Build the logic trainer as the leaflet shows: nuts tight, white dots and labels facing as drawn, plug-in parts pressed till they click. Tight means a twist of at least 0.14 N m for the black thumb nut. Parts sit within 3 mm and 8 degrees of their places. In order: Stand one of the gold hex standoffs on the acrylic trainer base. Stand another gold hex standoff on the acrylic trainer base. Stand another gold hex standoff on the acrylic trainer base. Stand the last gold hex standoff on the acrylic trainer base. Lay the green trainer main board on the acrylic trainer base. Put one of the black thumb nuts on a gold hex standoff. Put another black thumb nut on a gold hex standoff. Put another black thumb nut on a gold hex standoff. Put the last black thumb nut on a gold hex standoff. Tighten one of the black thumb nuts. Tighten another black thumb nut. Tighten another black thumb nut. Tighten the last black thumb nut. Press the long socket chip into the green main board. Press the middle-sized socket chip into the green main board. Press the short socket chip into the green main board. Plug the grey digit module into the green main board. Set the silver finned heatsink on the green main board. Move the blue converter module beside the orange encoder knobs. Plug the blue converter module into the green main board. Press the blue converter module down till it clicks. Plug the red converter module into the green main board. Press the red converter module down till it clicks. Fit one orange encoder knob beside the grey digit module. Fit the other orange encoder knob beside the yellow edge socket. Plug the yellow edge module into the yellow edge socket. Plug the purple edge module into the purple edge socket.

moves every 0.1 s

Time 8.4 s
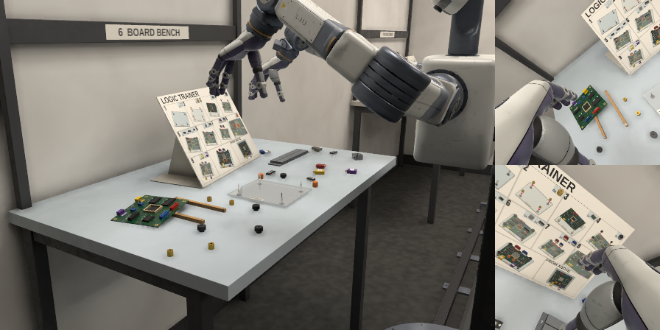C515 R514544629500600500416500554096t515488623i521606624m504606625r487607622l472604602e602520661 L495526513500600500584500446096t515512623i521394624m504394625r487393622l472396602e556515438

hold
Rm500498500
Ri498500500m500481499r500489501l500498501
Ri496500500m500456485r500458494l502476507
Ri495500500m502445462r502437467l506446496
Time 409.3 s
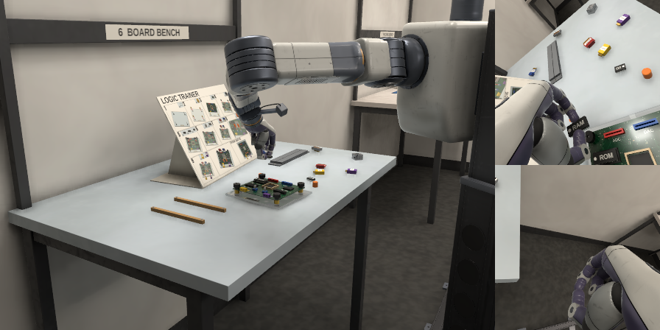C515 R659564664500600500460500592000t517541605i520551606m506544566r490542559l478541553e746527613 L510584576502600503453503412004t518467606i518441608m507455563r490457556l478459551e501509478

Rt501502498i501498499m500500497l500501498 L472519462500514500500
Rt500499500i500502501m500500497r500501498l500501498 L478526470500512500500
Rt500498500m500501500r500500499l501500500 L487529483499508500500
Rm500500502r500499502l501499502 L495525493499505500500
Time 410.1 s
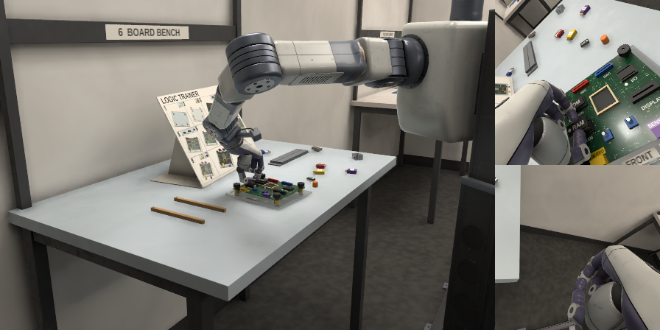C515 R658564665500600500460500592000t517540604i519552606m507544566r490542559l479541553e746527613 L501596563502600502438503422004t518467606i518441608m507455563r490457556l478459551e501509477

Rt501506497i502495497
Rt501501500i501499500m500500497r500501498l500500498 L500501501
Rt500499500i500500501m500501499l500500499 L500503501500500499500
Ri499501501m500501502r500500501l500500501 L499504501
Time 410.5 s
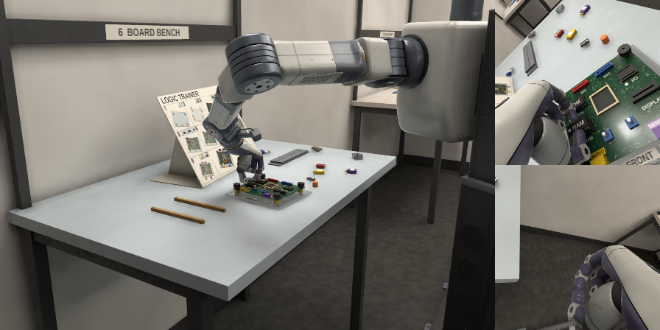C515 R658564665500600500460500592000t518540605i520552607m507544563r490543556l478541551e746527613 L501597564503600502438504422004t518467606i518441608m507455563r490457556l478459551e501509478

Rm500500503r500499503l501499502 L499504501500501498500
Rt501504498i501496497m500499504r500499503l501499503 L499503501
Rt502510495i502491494 L500503501
Rt502513493i502488492m500500499r500500499l500501500 L500504500
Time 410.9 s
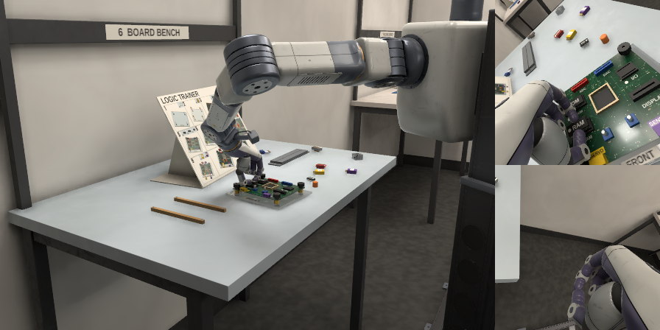C515 R658564665500600500460500592000t517541604i519551606m507544567r490542559l479540554e746527613 L501598564505600502437505422004t518467606i518441608m507455563r490457556l478459551e500510479

Rt501507496i501493496m500500497r500501497l500501498 L500504500
Rt501502499i501498499
Rt500498501i500501501m500500497r500501498l500501498
Ri498502501m500501500r499500500l500500499 L500502500
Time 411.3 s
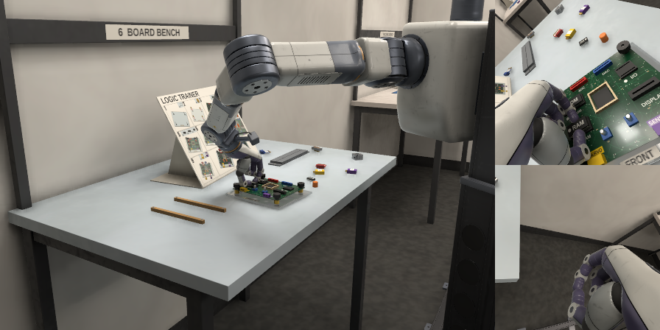C515 R659564664500600500460500592000t518540605i521552607m507544563r490543556l478542552e746527613 L501599564505600503437505422004t518467606i518441608m507455563r490457556l478459551e500510480

Rt500499500i499501500m500501502r500499502l501499501
Rt500504498i500497498m500500504r500499503l501499503 L500500500
Rt502510495i502491494
Rt502513492i503488491m500500499r499500500l500501500
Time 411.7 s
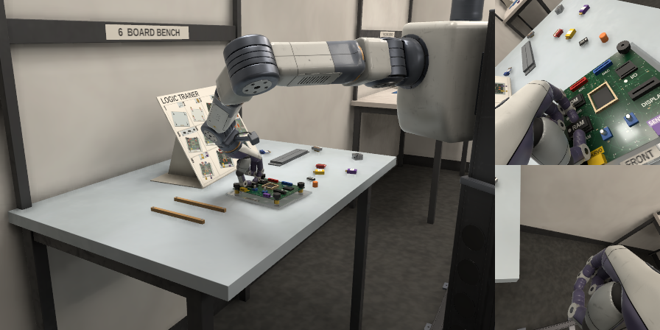C515 R658564664500600500460500592000t517541604i519551607m507544566r490542559l479541554e746527613 L501599564505600502437505422004t518467606i518441608m507455563r490457556l478459551e500510480

Ri503489492r500501498l500501498
Rm500501498
Rt502511493i503490493m500501498r500501498
Rt502508494i503492494m500500497r500501498l500501498 Lt499497498i501505498
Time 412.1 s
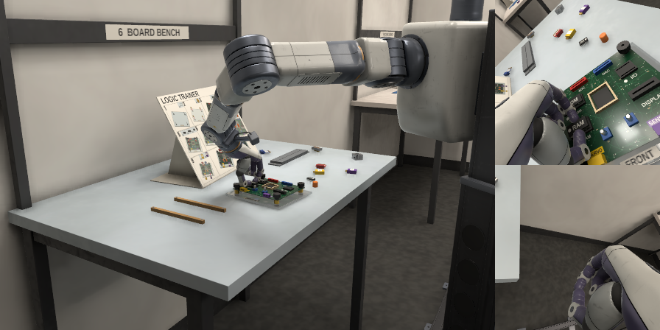C515 R658564664500600500460500592000t517541604i519551606m507545564r490543557l478542552e746527613 L501599564505600502437505422004t518467606i518441608m507455563r490457556l478459551e500510480

Rt501503497i502496497m500500497r500501498 Lt500499499i501502499
Rt500498500i501501500m500501497r500501498l500501498 L500500500t500501500i500499500
Rt500497501i501503501m500501500l500499500 Lt500504501i499497500
Ri499503501m500499503r500499502l501498502 Lt500506501i499495500
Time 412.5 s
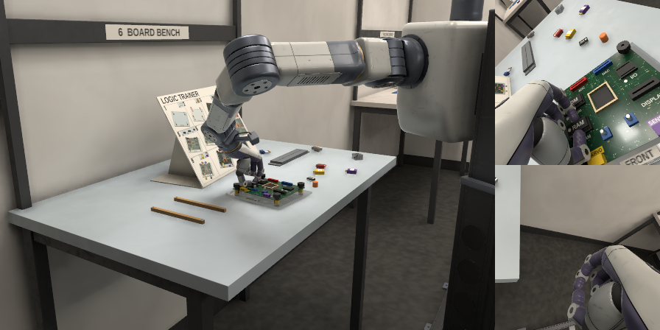C515 R658564664500600500460500592000t517539604i521553607m507546561r490544555l478543550e746527613 L501599564505600502437505422006t518468606i518440608m507455563r490457556l478459551e500510480

Rt500501499i500499499m500498505r500498504l501498504 Lt500507500i499492499m500501505r500502504l500501504
Rt501508496i501492496m500499505 L499500500t499507500i499492499m500502507l500501503
Rt502514492i502487492m500500502r500500501l500500501 Lt499507500i499496500m500502507r500502507l501502506
Rt502512494m500501499r500501499l500501499 Li500500501m499500506r500500504l500500503
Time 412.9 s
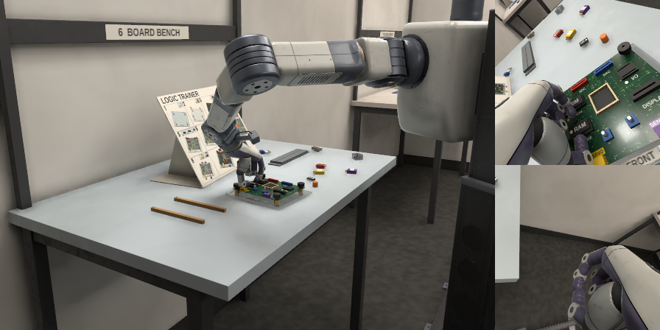C515 R659564665500600500460500592000t517541603i522551605m507544566r490542559l478541553e746527613 L501599564505600502437505422016t518475606i517431607m507457570r490459560l478460555e500510480

Rt501507496i499494496m500500497r500501497l500501498 Li500501500r500500504l500500503
Rt502502499i501498499m500500497l500501498 Li500501500m500499503l500500502
Rt501497501i500502501m500500497r499501498l500501498 L500499500r500500502
Ri499503501m500501500r499500500l501500500 L500496500t499501501m500500501
